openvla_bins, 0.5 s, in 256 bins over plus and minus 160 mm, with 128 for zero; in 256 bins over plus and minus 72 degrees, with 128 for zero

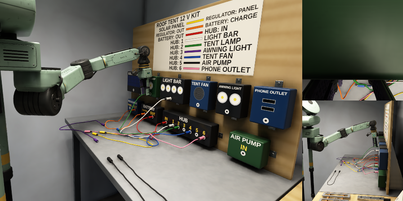R -32 -52 1150, 7 97 24, 57 16 -80, 24. Base. Camera 350, 5 -99 -16

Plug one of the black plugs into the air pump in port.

108 113 111 129 127 126 114 128 128 128
